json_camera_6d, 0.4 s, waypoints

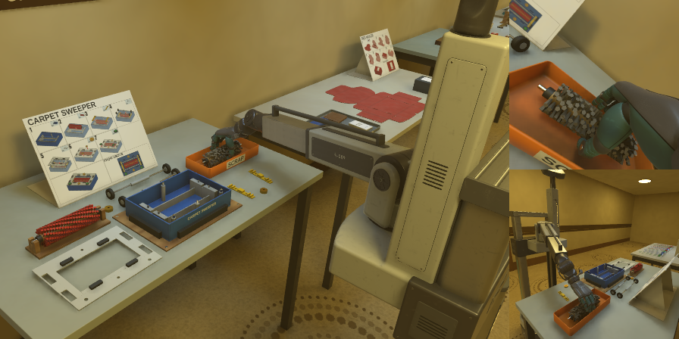R -134 -69 1956, -22 81 55, -76 -50 42, 68, tips 15 6 122, 21 89 123, 4 89 123, -12 90 119, -28 90 104. Base. Camera 912, 8 -88 -48
{"arm": {"position": [-0.134, -0.069, 1.956], "rotation": [-0.609, 0.321, -0.725, -0.761, -0.496, 0.419], "gripper": 0.068, "thumb": [0.015, 0.006, 0.122], "index": [0.021, 0.089, 0.123], "middle": [0.004, 0.089, 0.123], "ring": [-0.012, 0.090, 0.119], "little": [-0.028, 0.090, 0.104]}, "base": [0.000, 0.000, 0.000]}

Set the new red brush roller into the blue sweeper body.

{"arm": {"position": [-0.147, -0.111, 1.905], "rotation": [-0.609, 0.321, -0.725, -0.761, -0.496, 0.419], "gripper": 0.068, "thumb": [0.015, 0.006, 0.122], "index": [0.021, 0.089, 0.123], "middle": [0.004, 0.090, 0.123], "ring": [-0.012, 0.090, 0.119], "little": [-0.028, 0.091, 0.104]}, "base": [0.000, 0.000, 0.000]}
